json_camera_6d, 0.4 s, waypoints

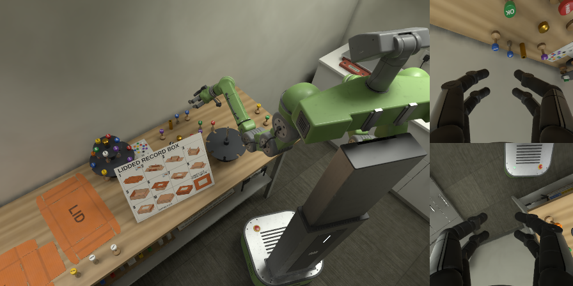R 634 -125 1565, -4 61 79, -97 16 -18, 46, tips 18 -31 146, 18 31 147, -18 31 147, -18 -31 147. L -108 -232 1591, -66 19 73, -45 69 -57, 42, tips 19 29 146, 18 -29 146, -18 -28 146, -18 28 146. Base. Camera 1324, 4 -61 -79
{"right": {"position": [0.634, -0.125, 1.565], "rotation": [0.237, 0.772, -0.589, -0.971, 0.163, -0.176], "gripper": 0.046, "thumb": [0.018, -0.031, 0.146], "index": [0.018, 0.031, 0.147], "middle": [-0.018, 0.031, 0.147], "ring": [-0.018, -0.031, 0.147]}, "left": {"position": [-0.108, -0.232, 1.591], "rotation": [0.610, 0.702, 0.368, -0.446, 0.687, -0.573], "gripper": 0.042, "thumb": [0.019, 0.029, 0.146], "index": [0.018, -0.029, 0.146], "middle": [-0.018, -0.028, 0.146], "ring": [-0.018, 0.028, 0.146]}, "base": [0.000, 0.000, 0.000]}

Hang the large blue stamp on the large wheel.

{"right": {"position": [0.634, -0.125, 1.565], "rotation": [0.237, 0.772, -0.589, -0.971, 0.163, -0.176], "gripper": 0.046, "thumb": [0.018, -0.031, 0.146], "index": [0.018, 0.031, 0.147], "middle": [-0.018, 0.031, 0.147], "ring": [-0.018, -0.031, 0.147]}, "left": {"position": [-0.155, -0.209, 1.692], "rotation": [0.598, 0.708, 0.376, -0.465, 0.688, -0.557], "gripper": 0.041, "thumb": [0.019, 0.029, 0.146], "index": [0.018, -0.028, 0.146], "middle": [-0.018, -0.029, 0.146], "ring": [-0.018, 0.029, 0.146]}, "base": [0.000, 0.000, 0.000]}
